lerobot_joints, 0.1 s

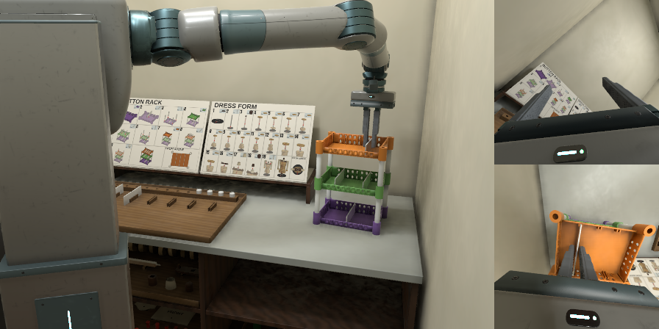R joints 66 103 -88 71 -78 72 5, 261 -873 275, 0 0 -100, 62 78 0, 14. L joints -8 21 -24 121 -17 9 92, 524 67 347, 74 -56 37, -57 -25 78, 128. Torso joints 832. Base. Camera -1023 -166 624, 93 -22 -28, -23 -97 0
{"right_j1.pos": 65.8, "right_j2.pos": 103.1, "right_j3.pos": -87.8, "right_j4.pos": 71.1, "right_j5.pos": -77.6, "right_j6.pos": 71.6, "right_j7.pos": 4.6, "right_grip.pos": 11, "left_j1.pos": -8.3, "left_j2.pos": 20.9, "left_j3.pos": -23.7, "left_j4.pos": 121.0, "left_j5.pos": -17.1, "left_j6.pos": 9.2, "left_j7.pos": 91.6, "left_grip.pos": 100, "t1.pos": 832.3, "forward.pos": 0.0, "left.pos": 0.0, "turn_left.pos": 0.0}

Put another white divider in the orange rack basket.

{"right_j1.pos": 66.6, "right_j2.pos": 103.5, "right_j3.pos": -87.0, "right_j4.pos": 71.4, "right_j5.pos": -78.4, "right_j6.pos": 73.1, "right_j7.pos": 4.8, "right_grip.pos": 11, "left_j1.pos": -8.3, "left_j2.pos": 20.9, "left_j3.pos": -23.8, "left_j4.pos": 121.2, "left_j5.pos": -17.1, "left_j6.pos": 9.0, "left_j7.pos": 91.6, "left_grip.pos": 100, "t1.pos": 831.1, "forward.pos": 0.0, "left.pos": -0.1, "turn_left.pos": 0.0}
